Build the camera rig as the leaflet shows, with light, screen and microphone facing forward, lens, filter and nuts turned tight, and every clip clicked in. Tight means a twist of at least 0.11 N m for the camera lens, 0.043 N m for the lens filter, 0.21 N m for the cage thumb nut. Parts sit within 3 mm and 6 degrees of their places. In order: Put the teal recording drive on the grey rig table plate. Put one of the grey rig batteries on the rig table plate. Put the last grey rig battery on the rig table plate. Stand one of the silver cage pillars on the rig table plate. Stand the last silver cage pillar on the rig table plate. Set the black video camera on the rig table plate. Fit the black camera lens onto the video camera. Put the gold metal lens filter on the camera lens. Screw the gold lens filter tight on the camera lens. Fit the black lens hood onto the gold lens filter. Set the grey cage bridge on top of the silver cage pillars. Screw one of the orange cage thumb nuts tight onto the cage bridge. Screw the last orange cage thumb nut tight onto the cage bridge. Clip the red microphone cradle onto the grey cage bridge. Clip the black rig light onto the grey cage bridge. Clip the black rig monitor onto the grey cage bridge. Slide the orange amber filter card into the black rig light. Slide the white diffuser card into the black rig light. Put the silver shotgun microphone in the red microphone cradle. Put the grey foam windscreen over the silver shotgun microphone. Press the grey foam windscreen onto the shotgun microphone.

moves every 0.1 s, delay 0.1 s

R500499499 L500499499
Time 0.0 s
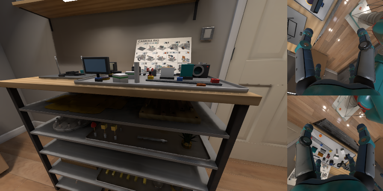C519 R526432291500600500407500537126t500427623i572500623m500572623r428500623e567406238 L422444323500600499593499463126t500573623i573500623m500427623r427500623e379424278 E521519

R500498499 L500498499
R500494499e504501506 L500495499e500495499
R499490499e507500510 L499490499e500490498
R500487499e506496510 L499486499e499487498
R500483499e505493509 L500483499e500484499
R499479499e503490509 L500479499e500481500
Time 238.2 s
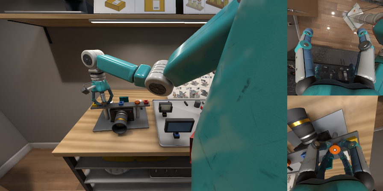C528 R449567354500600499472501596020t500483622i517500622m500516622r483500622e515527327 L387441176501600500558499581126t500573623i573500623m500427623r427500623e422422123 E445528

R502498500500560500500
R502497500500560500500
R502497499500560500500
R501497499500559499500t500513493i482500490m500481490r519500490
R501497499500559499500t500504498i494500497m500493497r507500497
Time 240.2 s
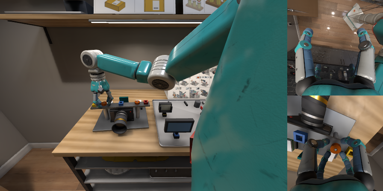C528 R449567355501600500401501514036t500473623i527500624m500523622r474500623e517522334 L387441176501600500558499581126t500573623i573500623m500427623r427500623e421422123 E445528

R499499497499440500500m500503502
R499499498500440500500m500505502
R500500499500441500500m500505502
R501499500500441500500m500505502
R501498500500441500500m500501500
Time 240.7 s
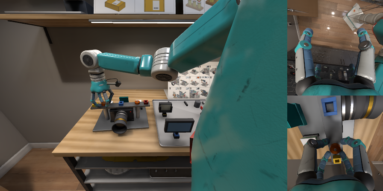C528 R449567355500600501444501417040t500473624i526500623m500527624r474500623e520516339 L387441176501600500558499581126t500573623i573500623m500427623r427500623e421422123 E445528

R501498499500441500500
R500498500500440500500m500499499
R499499498500440500500r497500501
R500500499500441500500
R500500499500441500500t500505500i496500500m500496500r500500502
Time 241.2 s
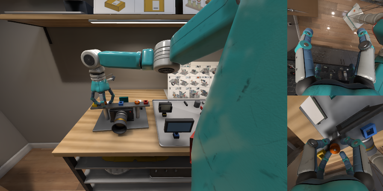C528 R449567355499600501549502413039t500473624i526500623m500526623r477500622e521511343 L387441176501600500558499581126t500573623i573500623m500427623r427500623e421422123 E445528

R501499500500440500500t500506499i490500500m500490500r502500501
R501498500500444500500t500506499i495500500m500496500r504500500
R501498500500465500500t500506500i495500500m500495500r505500500
R501498499500487500500i496500500m500496500r505500500
R501499500t500499500i499500500m500499500r501500500
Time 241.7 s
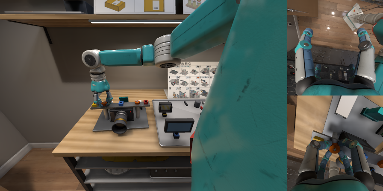C528 R449567354498600501596502471025t500481624i519500623m500520623r480500623e522507345 L387441176501600500558499581126t500573623i573500623m500427623r427500623e421422123 E445528

Rt500506496i490500495m500490495r510500495
R501499500500505500500t500513492i481500489m500481489r519500489
R501499500500525500500t500512494i484500491m500483491r517500491
R500498500500547500500r517500492
R500498500500557500500t500511495i485500493m500484492r517500492
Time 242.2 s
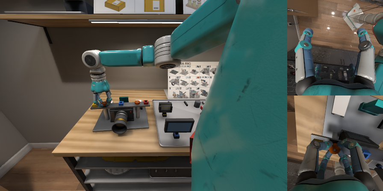C528 R449567354499600501579501439021t500482622i516500622m500517622r482500622e521509344 L387441176501600500558499581126t500573623i573500623m500427623r427500623e421422123 E445528

R500498500500559500500i484500492m500483491r518500491
R500498500500560500500t500512494i482500491m500481490r519500490
R500498500501560500500t500514493i480500489m500479488r521500488
R500498500501560500500t500516491i477500486m500476486r523500486
R500498501500560500500
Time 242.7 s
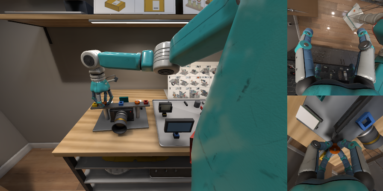C528 R449567354500600502480501402021t500483622i516500622m500517622r482500622e520514341 L387441176501600500558499581126t500573623i573500623m500427623r427500623e421422123 E445528

R500498501500559500500m500477486
R501497501500559500500
R501497501500560500500
R501498501500560500500
R501497501500560500500
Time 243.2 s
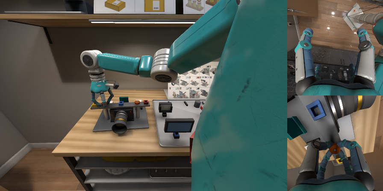C528 R449567354501600500404500474020t500483622i516500622m500517622r482500622e519519336 L387441176501600500558499581126t500573623i573500623m500427623r427500623e421422123 E445528

R501498501500560499500
R501498501500559499500e494512487
R502498501501560499500
R502497501501560500500
R502497501500559500500
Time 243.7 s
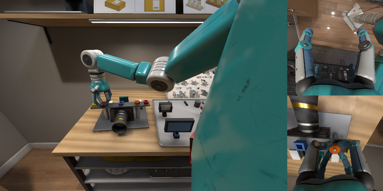C528 R449567354500600499434501575020t500483622i516500622m500517622r482500622e516525330 L387441176501600500558499581126t500573623i573500623m500427623r427500623e422422124 E445528

R502497501500560500500
R502497500500560499500
R502498500500560499500
R502498500500560500500
R502497500501560500500
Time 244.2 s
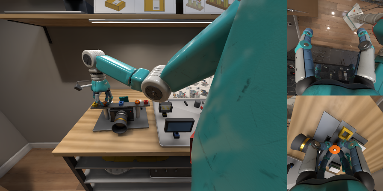C528 R449567354498600498538502593020t500483622i516500622m500517622r482500622e512530322 L387441176501600500558499581126t500573623i573500623m500427623r427500623e422422123 E445528

R502497499500560499500t500512494i482499491m500482491r518499491
R501497499500559499500t500504498i494500497m500494497r506500497
R501497499500551500500t500499500i501500500m500501500r499500500
R501498499501510500500t500498500i502500500m500502500r498500500
R501498499501466500500t500497500i503500500m500503500r497500500
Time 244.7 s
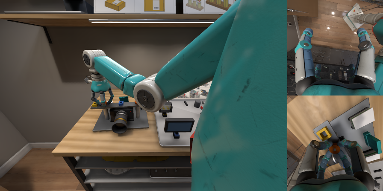C528 R449567354498600500593502537025t500480622i519500622m500519622r480500622e508532314 L387441176501600500558499581126t500573623i573500623m500427623r427500623e421422124 E445528

R501498500500445500500t500497500i503500500m500504500r496500500e512495519
R500498500500440500500t500497500i503500500
R500499500500441500500t500498500i503500500m500503500r498500500
R500499499499441500500t500498500i504500500m500503500r498500500
R501498499499440500500t500498501m500503501r498500501
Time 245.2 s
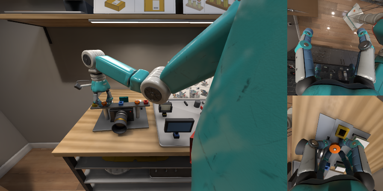C528 R449567355500600499513501599033t500476622i521500622m500523622r477500622e513529324 L387441176501600500558499581126t500573623i573500623m500427623r427500623e421422123 E445528

R500499499500440501500i505500502
R500500500500441500500i506500502
R500499500500440500500i506500502
R500499499500440500500i505500501
R500498499500440500500i501500500m500501500
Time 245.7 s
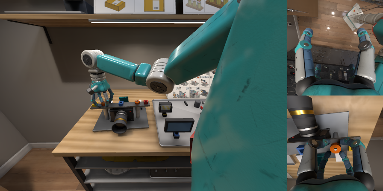C528 R449567355500600499417501555037t500475623i527500623m500525623r475500623e517524331 L387441176501600500558499581126t500573623i573500623m500427623r427500623e421422123 E445528

R501498500500440500500t500499500r499500500
R501498500499441500500i499500500
R499500496499440500500m500504501
R499500498500440500500
R500500499500440500500m500506502
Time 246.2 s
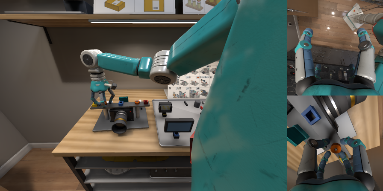C528 R449567355501600500414501449035t500474623i527500623m500523622r474500623e519518337 L387441176501600500558499581126t500573623i573500623m500427623r427500623e421422124 E445528

R500499500500441500500m500506502
R500498500500441500500m500501501
R501498500500441500500m500499500
R501498500500441500500
R499499495499440500500
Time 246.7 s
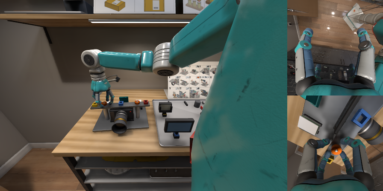C528 R449567355500600502506502400039t500474623i526500623m500527624r478500622e520513342 L387441176501600500558499581126t500573623i573500623m500427623r427500623e421422123 E445528

R499500497500440500500r495500502
R499500499500440500500t500505500i495500500m500495500r501500502
R501499500500440500500i494500500m500494500r503500501
R502498501500445500500t500505500i494500500m500494500
R501498500500465501500t500505500i494500500m500494500r506500500
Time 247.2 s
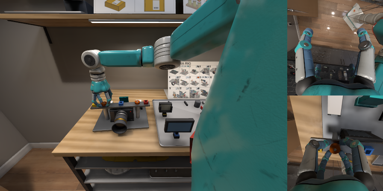C528 R449567355499600501591502460030t500479623i522500624m500522624r479500623e522508345 L387441176501600500558499581126t500573623i573500623m500427623r427500623e421422123 E445528

R500499499500487500500t500503499i496500498m500495498r504500498
R501499500t500508496i488500494m500488494r513500494
R501499500500500500500t500512493i482500490m500481489r519500489
R501498500500504501500m500482490
R501498500500524500500i485500492m500483491r518500491
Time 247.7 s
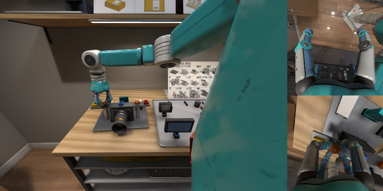C528 R449567354498600501595502469021t500483622i517500622m500518622r482500622e522508345 L387441176501600500558499581126t500573623i573500623m500427623r427500623e421422123 E445528

R501498500500547500500t500510495
R501497500500557500500
R501497500500559500500
R501498500500559500500
R501498500500559500500t500511495i484500492m500482491r519500490
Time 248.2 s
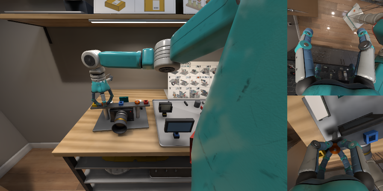C528 R449567354499600501526501403021t500483622i517500622m500518622r482500622e521512342 L387441176501600500558499581126t500573623i573500623m500427623r427500623e421422123 E445528

R501498501500559499500t500513493i481500490m500480489r521500488
R501498501500560499500t500515492i479500488m500477487r523500486
R501498501500560499500i478500487m500476486r524500486
R501497501500559499500
R501497501501558500500r524500486
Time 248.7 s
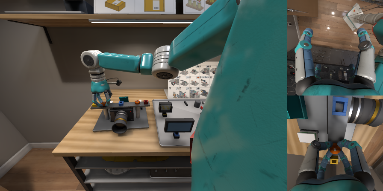C528 R449567354501600500425501434021t500483622i517500622m500517622r483500622e519517338 L387441176501600500558499581126t500573623i573500623m500427623r427500623e421422124 E445528

R501497501501559500500
R501497501500559500500
R501498501500559499500
R501498501500560499500
R501498501500559499500
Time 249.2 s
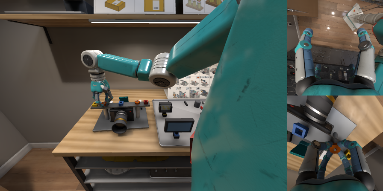C528 R449567354500600499407500536021t500483622i517500622m500517622r483500622e518523333 L387441176501600500558499581126t500573623i573500623m500427623r427500623e421422124 E445528

R501497501500560499500
R501497501500560499500
R501497500500559500500
R501497500501559500500
R501498500501559500500
